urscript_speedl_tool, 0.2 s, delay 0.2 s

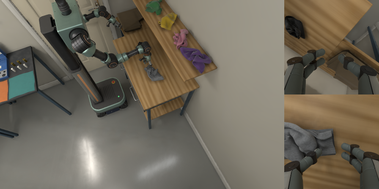R -27 1300 965, 2 100 -3, -58 4 81, 43, tips 0 -30 145, 12 29 146, -12 30 147. L -315 1196 1375, 50 87 5, -69 35 63, 28, tips 0 23 145, 12 -22 146, -12 -22 146. Base. Camera 2148, -6 90 44, 100 6 0

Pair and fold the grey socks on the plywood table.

speedl(in_tool([-0.002, 0.021, 0.025, 0.00, 0.00, 0.00]), a=5) # right
rq_move(181) # right
set_thumb([0.000, 0.021, -0.002]) # right
set_index([0.000, -0.016, 0.000]) # right
set_middle([0.000, -0.018, -0.002]) # right
speedl(in_tool([0.000, 0.000, 0.000, 0.00, 0.00, 0.00]), a=5) # left
rq_move(198) # left
set_thumb([0.000, 0.000, 0.000]) # left
set_index([0.000, 0.000, 0.000]) # left
set_middle([0.000, 0.000, 0.000]) # left
set_base([0.000, 0.000, 0.00])
